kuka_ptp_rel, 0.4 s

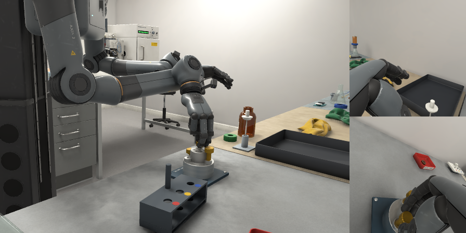R joints 5 8 -39 97 -26 -110 109, 453 -160 93, 0 0 -100, 23 -97 0, 19, tips 14 29 123, 25 64 125, 6 66 125, -14 42 57. L joints -12 34 -24 117 -1 -21 75, 542 152 215, 43 -64 -64, -90 -29 -32, 96, tips 17 13 122, 29 -106 123, 6 -107 125, -18 -107 121. Torso joints 772. Base. Camera 341 -972 337, 4 98 -21, 100 -3 4

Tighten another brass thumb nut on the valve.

R: PTP_REL {A1 -4.43, A2 18.70, A3 -6.61, A4 14.14, A5 7.07, A6 21.77, A7 -23.30}
R: GRIP(28.1)
R: SET_thumb({thumb_x 0.5, thumb_y -5.8, thumb_z -0.9})
R: SET_index({index_x 0.3, index_y 5.2, index_z -0.6})
R: SET_middle({middle_x 0.0, middle_y 4.8, middle_z 0.3})
L: PTP_REL {A1 0.14, A2 0.01, A3 -0.02, A4 -0.24, A5 0.11, A6 0.08, A7 0.00}
